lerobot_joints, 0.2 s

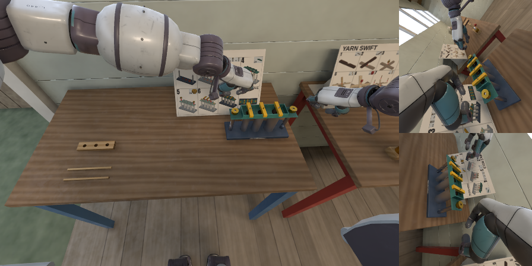R joints 45 92 -60 117 60 -27 -13, 557 -517 175, 34 -33 -88, 71 71 0, 8, tips 24 38 133, 26 78 135, 9 54 93. L joints 102 23 -108 108 55 -37 15, 619 -161 217, 39 3 -92, -13 99 -3, 8, tips 24 -37 134, 26 -79 135, 9 -54 91. Torso joints 565. Base. Head -3 55. Camera 104 -3 695, 57 -3 -82, -5 -100 0
{"right_j1.pos": 45.2, "right_j2.pos": 92.2, "right_j3.pos": -59.5, "right_j4.pos": 116.5, "right_j5.pos": 59.9, "right_j6.pos": -26.6, "right_j7.pos": -12.8, "right_grip.pos": 7, "right_thumb_x.pos": 24.2, "right_thumb_y.pos": 37.9, "right_thumb_z.pos": 133.1, "right_index_x.pos": 26.4, "right_index_y.pos": 78.1, "right_index_z.pos": 135.5, "right_middle_x.pos": 8.7, "right_middle_y.pos": 54.2, "right_middle_z.pos": 92.6, "left_j1.pos": 101.5, "left_j2.pos": 22.9, "left_j3.pos": -108.3, "left_j4.pos": 107.6, "left_j5.pos": 55.1, "left_j6.pos": -37.4, "left_j7.pos": 14.7, "left_grip.pos": 7, "left_thumb_x.pos": 24.1, "left_thumb_y.pos": -37.4, "left_thumb_z.pos": 133.6, "left_index_x.pos": 26.1, "left_index_y.pos": -78.9, "left_index_z.pos": 135.1, "left_middle_x.pos": 8.7, "left_middle_y.pos": -53.7, "left_middle_z.pos": 90.6, "t1.pos": 565.3, "forward.pos": 0.0, "left.pos": 0.0, "turn_left.pos": 0.0, "pan.pos": -3.1, "tilt.pos": 55.1}

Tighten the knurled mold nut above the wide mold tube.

{"right_j1.pos": 45.2, "right_j2.pos": 92.1, "right_j3.pos": -59.5, "right_j4.pos": 116.5, "right_j5.pos": 59.8, "right_j6.pos": -26.7, "right_j7.pos": -12.7, "right_grip.pos": 6, "right_thumb_x.pos": 24.3, "right_thumb_y.pos": 37.8, "right_thumb_z.pos": 133.1, "right_index_x.pos": 26.0, "right_index_y.pos": 78.0, "right_index_z.pos": 135.4, "right_middle_x.pos": 8.7, "right_middle_y.pos": 54.3, "right_middle_z.pos": 92.1, "left_j1.pos": 102.2, "left_j2.pos": 27.2, "left_j3.pos": -107.7, "left_j4.pos": 110.6, "left_j5.pos": 51.5, "left_j6.pos": -41.0, "left_j7.pos": 17.0, "left_grip.pos": 7, "left_thumb_x.pos": 24.0, "left_thumb_y.pos": -37.7, "left_thumb_z.pos": 133.5, "left_index_x.pos": 25.8, "left_index_y.pos": -78.6, "left_index_z.pos": 135.5, "left_middle_x.pos": 8.7, "left_middle_y.pos": -54.7, "left_middle_z.pos": 91.9, "t1.pos": 565.2, "forward.pos": 0.1, "left.pos": 0.0, "turn_left.pos": 0.0, "pan.pos": -3.0, "tilt.pos": 55.0}
